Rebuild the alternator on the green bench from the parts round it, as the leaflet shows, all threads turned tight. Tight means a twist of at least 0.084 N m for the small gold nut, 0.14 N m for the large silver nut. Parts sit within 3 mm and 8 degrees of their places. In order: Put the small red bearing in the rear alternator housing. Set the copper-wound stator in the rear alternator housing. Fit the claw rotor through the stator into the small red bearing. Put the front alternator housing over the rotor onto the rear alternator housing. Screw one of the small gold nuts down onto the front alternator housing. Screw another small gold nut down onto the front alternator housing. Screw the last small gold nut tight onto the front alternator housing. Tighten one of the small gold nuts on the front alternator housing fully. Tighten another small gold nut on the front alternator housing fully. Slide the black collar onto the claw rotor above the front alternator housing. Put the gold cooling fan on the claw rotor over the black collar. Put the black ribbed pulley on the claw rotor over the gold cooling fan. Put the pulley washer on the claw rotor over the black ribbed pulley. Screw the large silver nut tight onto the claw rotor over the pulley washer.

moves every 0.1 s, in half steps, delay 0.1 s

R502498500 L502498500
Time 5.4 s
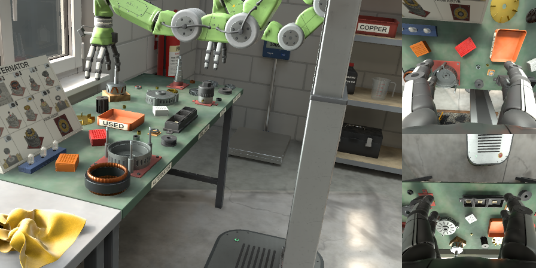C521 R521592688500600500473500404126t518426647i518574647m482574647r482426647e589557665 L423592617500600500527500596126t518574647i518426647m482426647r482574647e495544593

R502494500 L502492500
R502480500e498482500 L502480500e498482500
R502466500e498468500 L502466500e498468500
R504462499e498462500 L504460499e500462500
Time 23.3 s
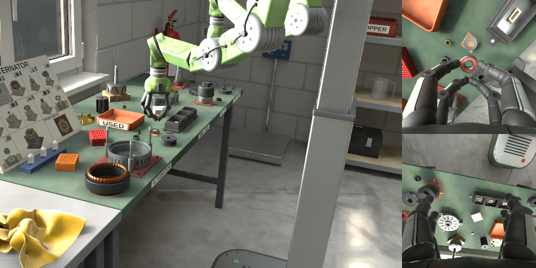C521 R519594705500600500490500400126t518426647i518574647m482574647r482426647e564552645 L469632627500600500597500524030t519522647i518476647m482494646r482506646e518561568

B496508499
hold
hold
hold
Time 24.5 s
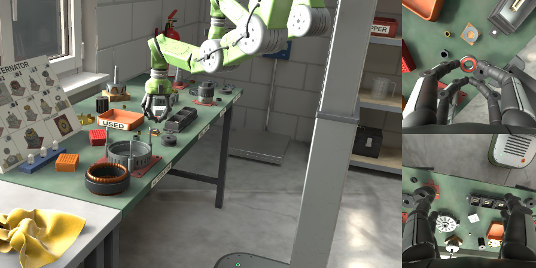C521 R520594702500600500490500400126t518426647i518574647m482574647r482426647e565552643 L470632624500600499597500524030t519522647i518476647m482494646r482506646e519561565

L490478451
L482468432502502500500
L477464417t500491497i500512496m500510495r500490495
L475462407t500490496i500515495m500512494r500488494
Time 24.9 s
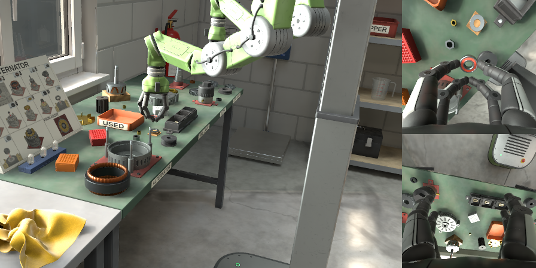C521 R520594702500600500490500400126t518426647i518574647m482574647r482426647e565551642 L466627613500600501597500523030t519522647i518476647m482494646r482506646e521563556

L474464401t500488496i500517494m500514493r500486493
L474470399t500487495i500519493m500516492r500484492
L474480399498502500500t500485495i500522492m500518490r500481490
L471490398t500483494i500524491m500520489r500479489
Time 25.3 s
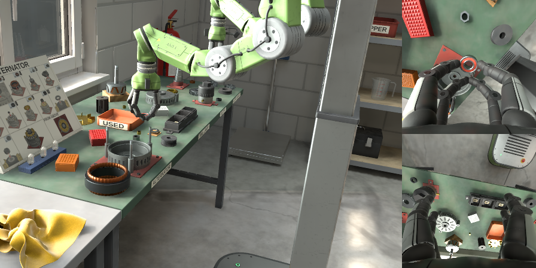C521 R520594702500600500490500400126t518426647i518574647m482574647r482426647e565552643 L460620592500600501597500523029t519522646i518477646m482495645r482506645e524563546

L473496406i500523491e502510471
L477502417t500484494r500480489e500510478
Re498498500 L485504438498502500500e499508484
L490500461t500486495i500520493m500517491r500483491
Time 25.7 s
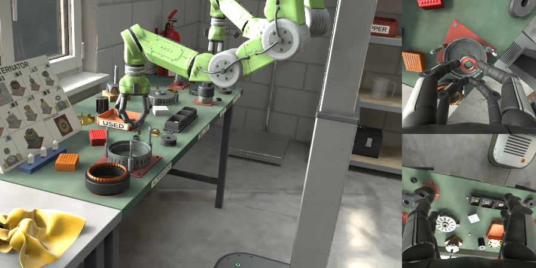C521 R520594702500600500490500400126t518426647i518574647m482574647r482426647e565552643 L454620572500600501598500522029t519521646i518477646m482495645r482505645e525565540

L496500480t500488496i500518494m500514493r500485493
L501500494t500493498i500511497m500508497r500492497
hold
hold
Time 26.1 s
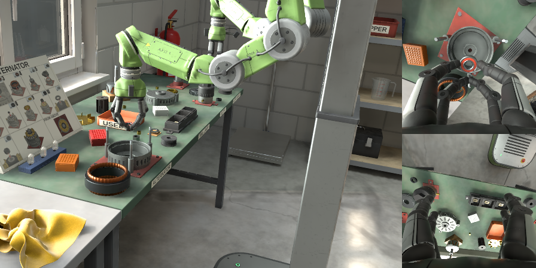C521 R520594702500600500490500400126t518426647i518574647m482574647r482426647e565551643 L453620569500600500598500521029t519522647i518477646m482494646r482506646e525565540

Lr500491496
hold
L502502500e498488500
L502508500e500490500
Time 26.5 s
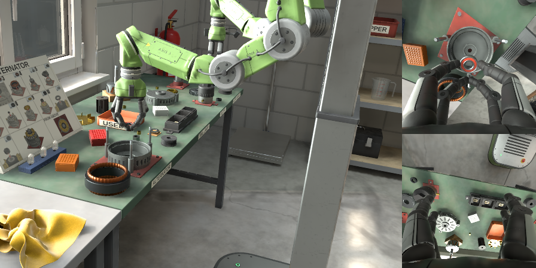C521 R520594702500600500490500400126t518426647i518574647m482574647r482426647e565551643 L453620569500600500598500521030t519522647i518477646m482494646r482506646e525564540

Re500496500 L504520499502500500500e500504500
L506536499
L504548499500502500500
L502558500
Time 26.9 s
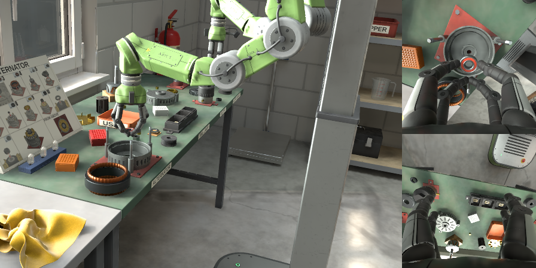C521 R520594702500600500490500400126t518426647i518574647m482574647r482426647e565551642 L454628569500600500598500520030t519522647i518477646m482494646r482506646e525566540

L502564500t500490497i500513496m500511495r500489495
L502562500t500489496i500515495m500513493r500487493
L502552500t500487495i500518494m500515492r500484492
L502540498t500485495i500520493m500517491r500482491
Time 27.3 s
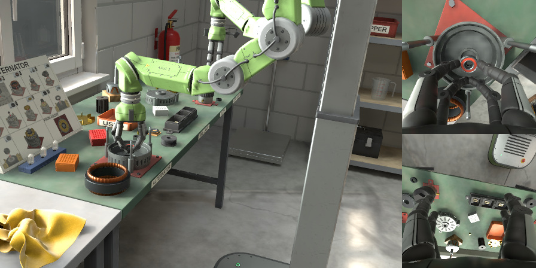C521 R520594702500600500490500400126t518426647i518574647m482574647r482426647e565551642 L454641569501600500598499520029t519522647i518477646m482495646r482506646e524569540

L504526497t500484494i500522491m500519489r500481489
L502512500t500486495i500520493m500517491r500483491
L502504500t500488496i500518494m500515493r500485493
Lt500493498i500510497m500508496r500492496
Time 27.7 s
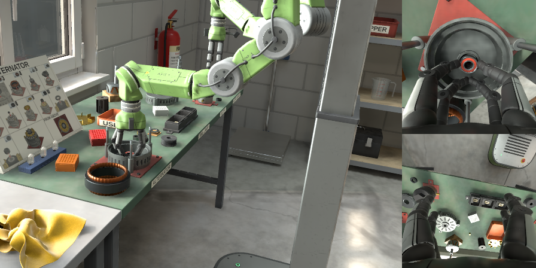C521 R520594702500600500490500400126t518426647i518574647m482574647r482426647e565551642 L454646569500600500598500520029t519522647i518477646m482495645r482505646e524570540

hold
Lm500508496
L500500498
Lt500496499i500506499m500504498r500496498
Lt500499500i500500501m500501500r500500501
Lt500501500i500499500m500499500r500501500
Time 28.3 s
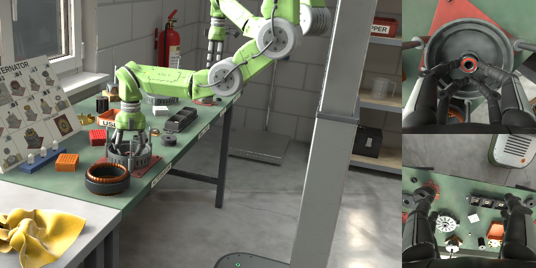C521 R520594702500600500490500400126t518426647i518574647m482574647r482426647e565551642 L454646569500600500598500520030t519523647i518477646m482494646r482506646e524570540

Lt500501500i500498500m500498500r500501500
Lt500502500i500497500m500498500r500502500
Lt500502500i500496500m500497500r500503500
Lt500508499i500490500m500487500r500513500
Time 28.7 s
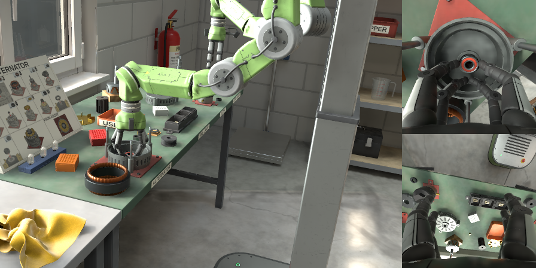C521 R520594702500600500490500400126t518426647i518574647m482574647r482426647e565551642 L454646569500600500598500520035t519525647i518474646m482492646r482508646e524570540

Lt500508499i500490500m500479500r500521500
Lt500505499i500494500
Lt500499500i500499500m500488501
Li500503500m500491501r500508500
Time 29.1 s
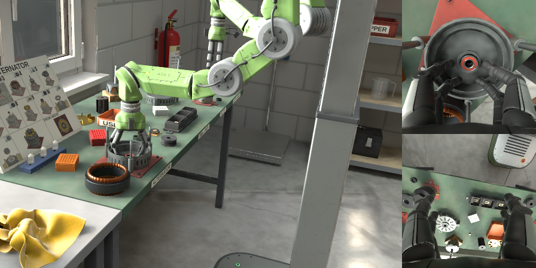C521 R520594702500600500490500400126t518426647i518574647m482574647r482426647e565551642 L454645569500600500598500520051t518532646i518466646m482476646r482524646e524570540

Li500504500m500492501r500507501
Lr500507501
L504500497m500493501r500507501
L503492495m500493501
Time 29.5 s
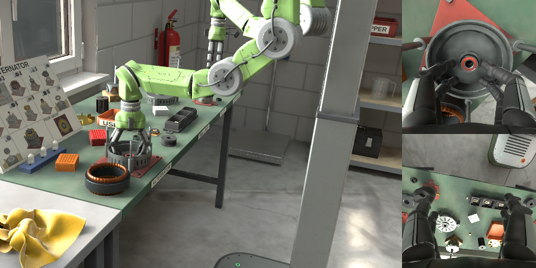C521 R520594702500600500490500400126t518426647i518574647m482574647r482426647e565551642 L454645569500600500598500520045t519530647i518469647m482472646r482528646e524570540

L503480495i500501500r500507501
L502466498m500495500
L502456500m500499500r500501500
L502460498m500503500r500497500
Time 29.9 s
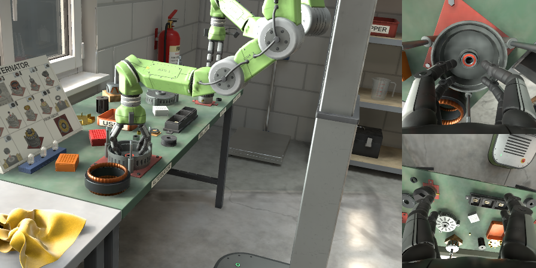C521 R520594702500600500490500400126t518426647i518574647m482574647r482426647e565551642 L454638569500600500598500520044t518530647i518470647m482466647r482534647e525568540

L500468500
L502480500m500503500r500497500
hold
hold
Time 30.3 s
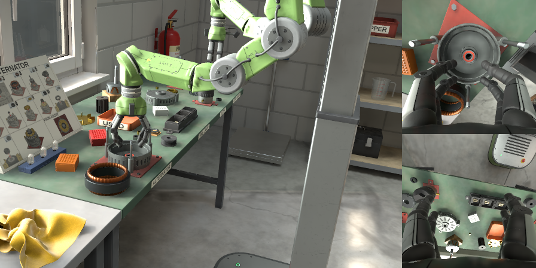C521 R520594702500600500490500400126t518426647i518574647m482574647r482426647e565551642 L454634569500600500598500520044t518530647i518470647m482469647r482531647e525567540

L500498498
hold
L502492498500502500500t500506500i500495500m500495500r500505500
L501482496500506500500t500511500i500489500m500490500r500510500
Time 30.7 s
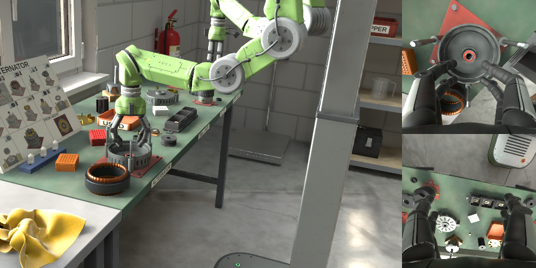C521 R520594702500600500490500400126t518426647i518574647m482574647r482426647e565551642 L454633569500600500598500520045t519531647i518469647m482469647r482531647e525567540

L500466488500516500500t500516500i500484500m500485500r500516500
L496450482500526500500t500517500i500482500m500482500r500518500
L495444475500540500500t500518500i500481500m500481499r500519499
L493450465500554500500t500518500i500481500m500481499r500519499
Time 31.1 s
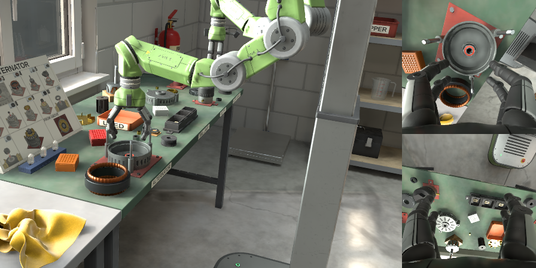C521 R520594702500600500490500400126t518426647i518574647m482574647r482426647e565551642 L453623565500600500600500500085t519551647i518450647m482450647r482550647e525565539

L492466459500564500500t500518500i500481500m500481500r500519500
L491484455500570500500t500515501i500482500m500482500r500518500
L490494451500576500500
L488498451500578500500t500507499
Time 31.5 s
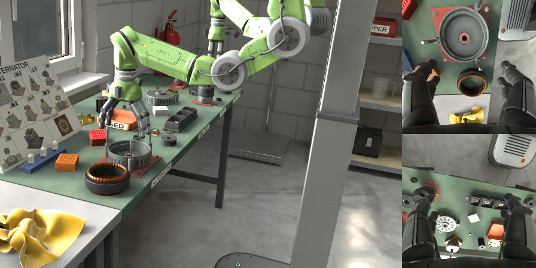C521 R520594702500600500490500400126t518426647i518574647m482574647r482426647e565551642 L451619556500600501586501449126t519571648i518427647m482427647r482573647e525565537

L488500451500578500500i500499500
L490500451498578500500t500502499
L490498451498578500500
L490498451498578500500t500499500
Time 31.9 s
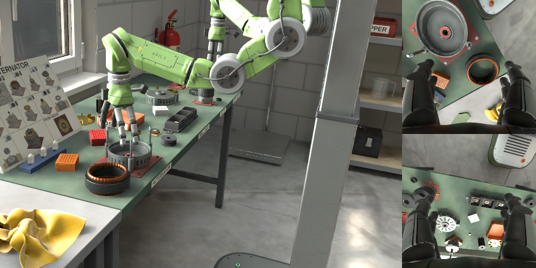C521 R520594702500600500490500400126t518426647i518574647m482574647r482426647e565551642 L448619545500600500542500409126t519575646i518426647m482426647r482574647e523567534

L490498451500578500500
L490502453500578500500
L491510455498572500500
L492524461498562500500
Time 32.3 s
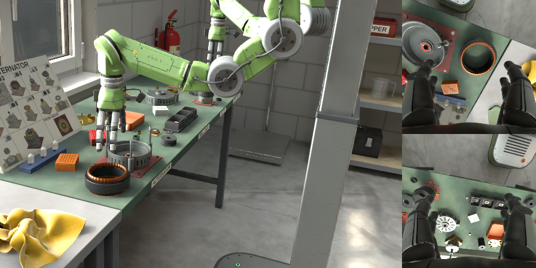C521 R520594702500600500490500400126t518426647i518574647m482574647r482426647e565551642 L445620535501600500486500401126t519574646i518426647m482426647r482574647e521569532

L494540471500548500500
L498554480500532502500
L500554488498520502500
L501542494
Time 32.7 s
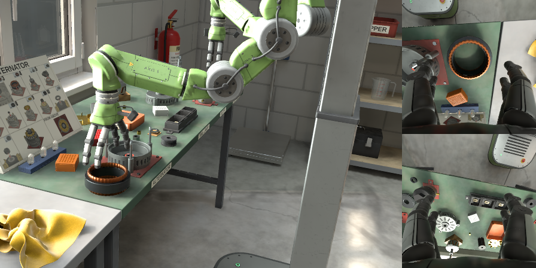C521 R520594702500600500490500400126t518426647i518574647m482574647r482426647e565551642 L444631530501600500459500409126t519574646i518426647m482426647r482574647e521572531

L502526498500502500500
hold
hold
hold
hold
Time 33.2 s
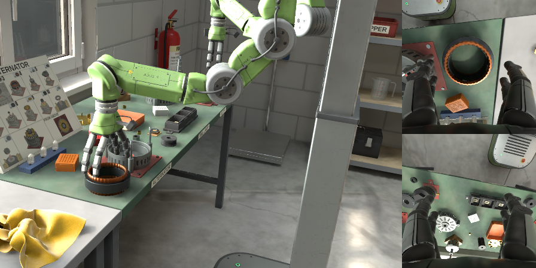C521 R520594702500600500490500400126t518426647i518574647m482574647r482426647e565551642 L444634530501600500458500409126t519574646i518426647m482426647r482574647e521573531

hold
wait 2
L502488500500496502500
L502476502500488502500
L502466500500474500500
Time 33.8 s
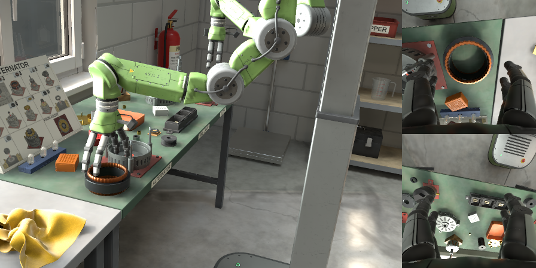C521 R520594702500600500490500400126t518426647i518574647m482574647r482426647e565551642 L444632530500600500462500407126t519574646i518426647m482426647r482574647e521572531

L502462500500460500500
L502476500500446500500
L502494500500438500500
L502516500500434500500
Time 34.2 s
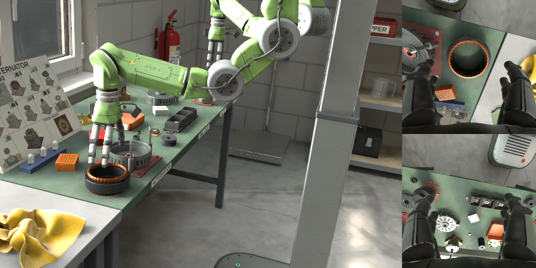C521 R520594702500600500490500400126t518426647i518574647m482574647r482426647e565551642 L444627530500600500500500400126t519574646i518426647m482426647r482574647e521570531

L502534502500436500500
L502544502500446500500
L502546500500458500500
L502544500500474500500
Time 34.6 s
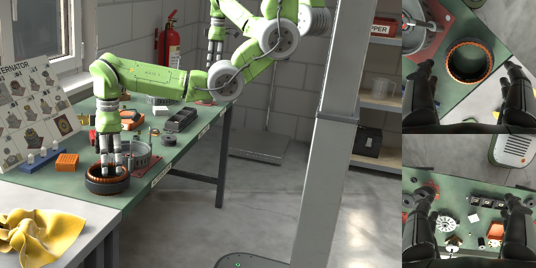C521 R520594702500600500490500400126t518426647i518574647m482574647r482426647e565551642 L444636531500600500541499409126t519574646i518426647m482426647r482574647e521571531

L502542500500488502500
L502534500500496502500
L504526497
L502516498
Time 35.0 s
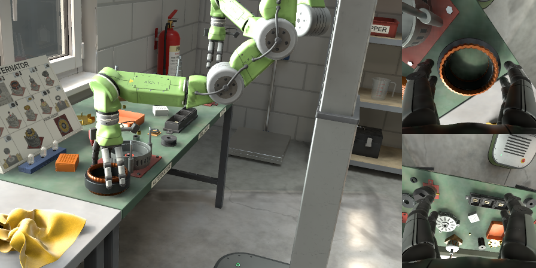C521 R520594702500600500490500400126t518426647i518574647m482574647r482426647e565551642 L444644530500600500546500411126t519574646i518426647m482426647r482574647e521572531

L500508500
hold
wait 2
Lt500495500i500505500m500505500r500495500
hold
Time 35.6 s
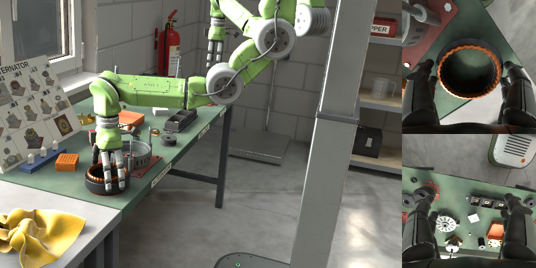C521 R520594702500600500490500400126t518426647i518574647m482574647r482426647e565551642 L444645531500600500546500411122t519569647i518431647m482431647r482569647e521573531

Lt500495500
Lt500496500i500503499m500504499r500497499
Lt500501500i500504499m500504499r500496499
Lt500501500i500499500m500501500r500499500
L502498500t500487503i500519504m500519504r500480504
Lt500471504i500541504m500541504r500458504
Lt500460502i500558498m500558498r500442498
Lr500443498
L502498500
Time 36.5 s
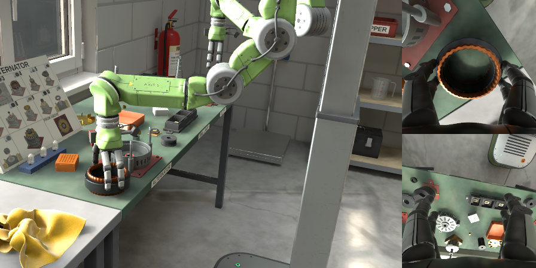C521 R520594702500600500490500400126t518426647i518574647m482574647r482426647e565551642 L444645530500600500545500411115t519566647i518435648m482435647r482566647e521573531

L502494500
L502480500m500557497
L502460500
L499434504500498502500
L500404510
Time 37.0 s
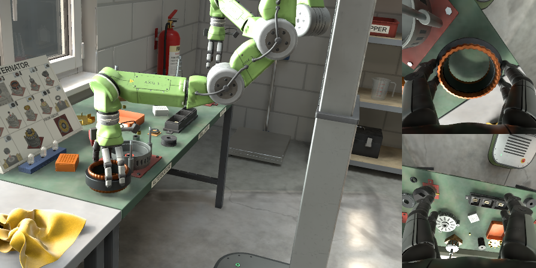C521 R520594702500600500490500400126t518426647i518574647m482574647r482426647e565551642 L445639531500600500546500411115t519566648i518435648m482435647r482566647e522572531

L502394518500496500500
L503394526
L508408537500494500500
L508422549500490502500
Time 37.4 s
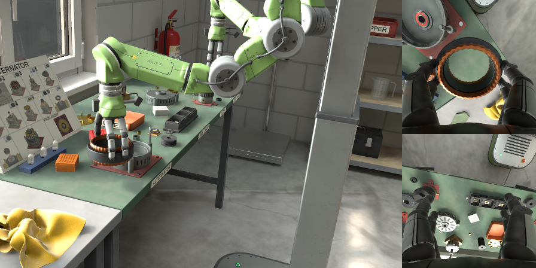C521 R520594702500600500490500400126t518426647i518574647m482574647r482426647e565551642 L446619536500600500549500413115t519566648i518435648m482435647r482566647e523566532

L511444567500488500500
L515464583500488500500e500492520
L519480592502486500500
L521488596502484500500
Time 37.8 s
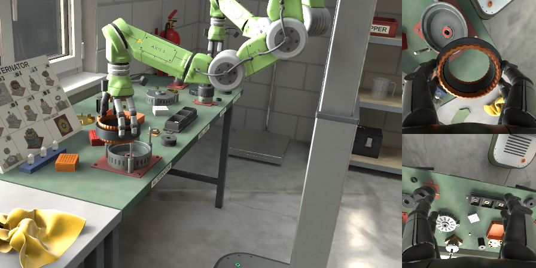C521 R520594702500600500490500400126t518426647i518574647m482574647r482426647e565551642 L449613553500600499557499418115t519566648i518435648m482435647r482566647e523564536

L519490592500484502500
L518494580500486502500
L514492558502490500500
L509494537
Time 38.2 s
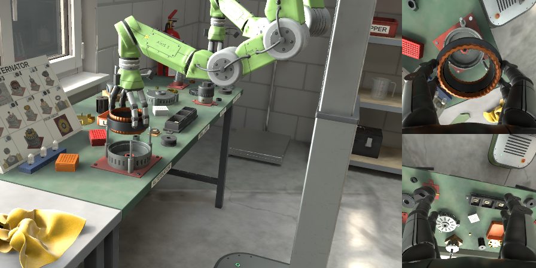C521 R520594702500600500490500400126t518426647i518574647m482574647r482426647e565551642 L453613571500600499566499425115t519566648i518435648m482435647r482566647e523563541

L504492518502498502500
hold
L502490498
hold
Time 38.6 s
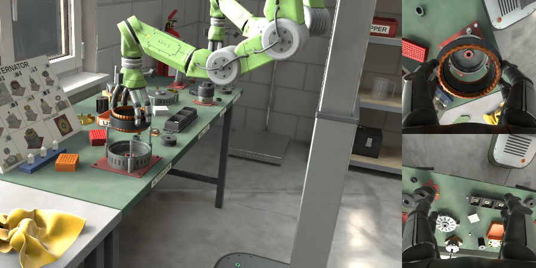C521 R520594702500600500490500400126t518426647i518574647m482574647r482426647e565551642 L453613573500600500567500425115t519566648i518435648m482435647r482566647e523563542

hold
L502496500e498490500
L500504500
L500520500
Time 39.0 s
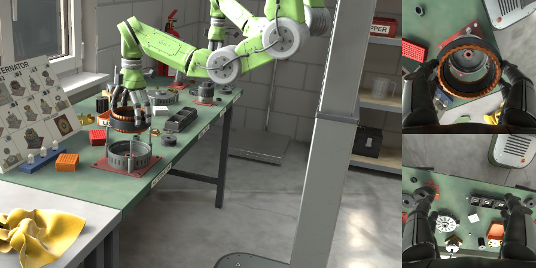C521 R520594702500600500490500400126t518426647i518574647m482574647r482426647e565550642 L453615573500600500566500425115t519566648i518435648m482435647r482565647e523562542

L500534498
L502544498
L502550498
L502550498
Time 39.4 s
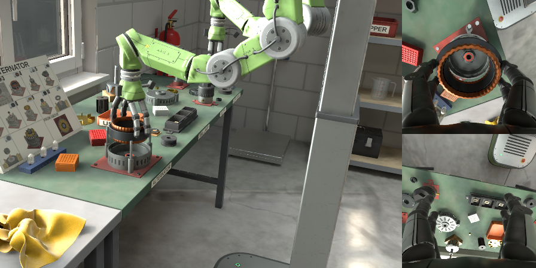C521 R520594702500600500490500400126t518426647i518574647m482574647r482426647e565551642 L453626573500600500566500425115t519566648i518435648m482435647r482565647e523565541

L502540500
L502526500
L502516500
L504510499
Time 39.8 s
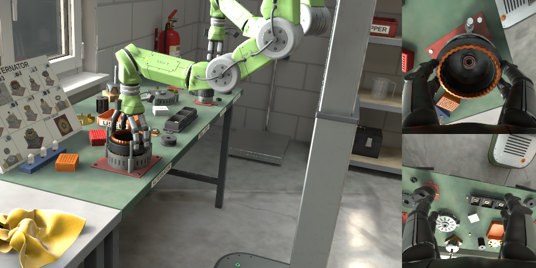C521 R520594702500600500490500400126t518426647i518574647m482574647r482426647e565551642 L453635573500600500566500425115t519566648i518435648m482435647r482566647e523568541

L504504499t498462501i501556497m501557497r501444498
L504504497i501556497m501557497r501444498
L500498498i501557497m501557497r501444497
Li501557497m501557497r501444497
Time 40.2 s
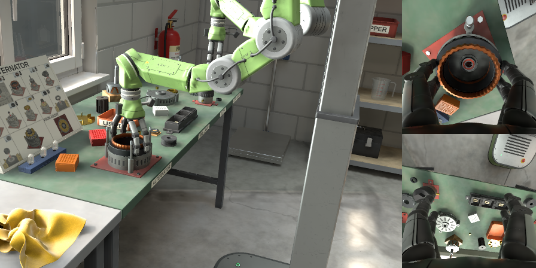C521 R520594702500600500490500400126t518426647i518574647m482574647r482426647e565551642 L453637573500600500566500425115t519566648i518435648m482435647r482565647e523568542

L502492498i501556497m501557497r501444497
Li501556497m501557497r501444497
Li501556497m501557497r501444497
L502498498t499472502i501543501m501544501r501457501
Lt500491502i500515503m500515503r500486503
Lt500501500i500499500m500499500r500501500
Lt500501500i500499500m500499500r500501500
